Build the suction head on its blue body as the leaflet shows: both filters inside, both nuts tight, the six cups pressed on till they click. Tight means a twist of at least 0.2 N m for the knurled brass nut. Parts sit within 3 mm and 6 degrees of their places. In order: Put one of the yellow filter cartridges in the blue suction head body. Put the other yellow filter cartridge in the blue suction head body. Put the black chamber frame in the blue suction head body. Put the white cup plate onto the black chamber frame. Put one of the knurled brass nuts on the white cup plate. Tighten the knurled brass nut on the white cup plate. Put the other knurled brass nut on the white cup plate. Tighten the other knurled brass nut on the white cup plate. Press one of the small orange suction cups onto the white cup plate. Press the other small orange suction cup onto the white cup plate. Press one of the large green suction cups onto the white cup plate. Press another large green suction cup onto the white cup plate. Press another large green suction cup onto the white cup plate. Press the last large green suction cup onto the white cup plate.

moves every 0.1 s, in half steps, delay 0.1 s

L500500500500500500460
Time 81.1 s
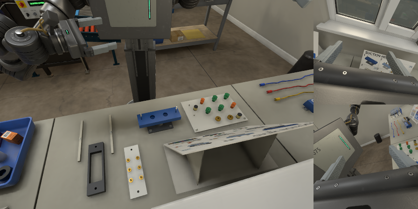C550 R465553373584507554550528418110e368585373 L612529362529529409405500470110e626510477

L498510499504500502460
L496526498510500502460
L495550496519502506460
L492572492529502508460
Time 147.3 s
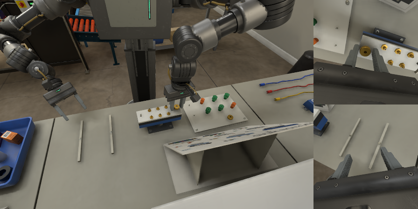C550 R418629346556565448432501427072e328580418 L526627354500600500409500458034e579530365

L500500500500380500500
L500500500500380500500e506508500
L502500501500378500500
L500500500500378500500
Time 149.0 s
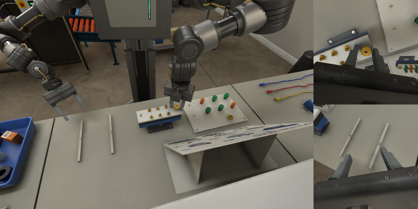C550 R418629346556565448432501427072e328580418 L526627354500600500594500466032e580534365

hold
hold
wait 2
L500500500500532500500
L500500500500566500500
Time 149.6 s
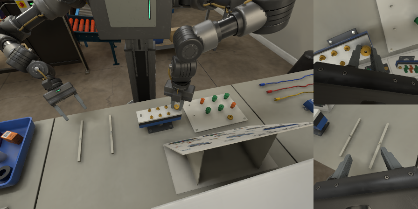C550 R418629346556565448432501427072e328580418 L526627354500600500594500466024e580534365

L500500500500598500500e494488500
L500500500500610500500
L500500500500620500500
L500500500500622500500
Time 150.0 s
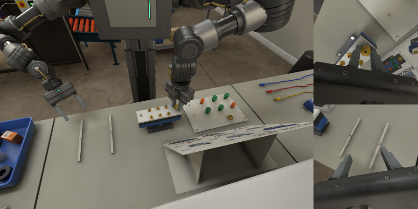C550 R418629346556565448432501427072e328580418 L526627354500600500562500421024e580532365

L500500500500622500500e494486500
L500500500500620500500
L500500500500620500500
L500500500500620500500e494486500
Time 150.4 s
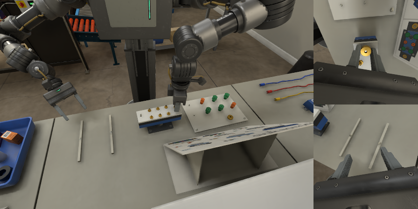C550 R418629346556565448432501427072e328580418 L526627354500600500485500401024e579530365

L500500500500622500500
L500500500500622500500
L500500500500622500500
L501500498500622500500e487484499
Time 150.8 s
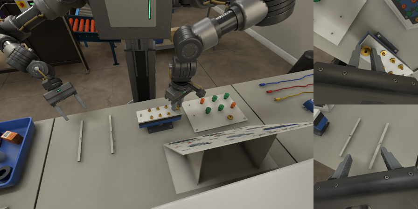C550 R418629346556565448432501427072e328580418 L526627354500600500418500442024e578528365

L499500497500620500500
L499500497500622500500
L499500497500622500500
L498500499500622500500e492488499
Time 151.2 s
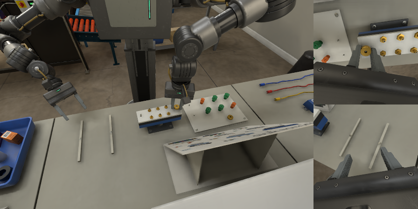C550 R418629346556565448432501427072e328580418 L526627354500600500402500520024e577525365

L498500499500622500500
L498500499500622500500
L498500499500622500500e489484500
L498500499500620500500
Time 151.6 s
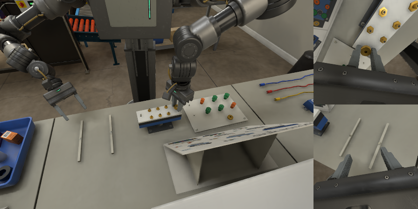C550 R418629346556565448432501427072e328580418 L526627354500600500448500585024e575523365

L498500499500620500500
L498500499500620500500e504508500
L498500499500622500500
L498500499499618502500
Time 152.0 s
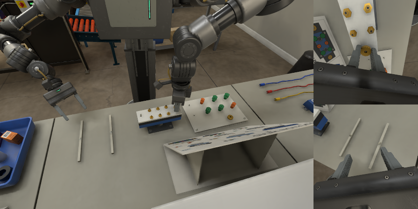C550 R418629346556565448432501427072e328580418 L526627354501600500526500597024e574521365

L498500499502610501500
L498500499502590501510
L498500499500556500500
hold
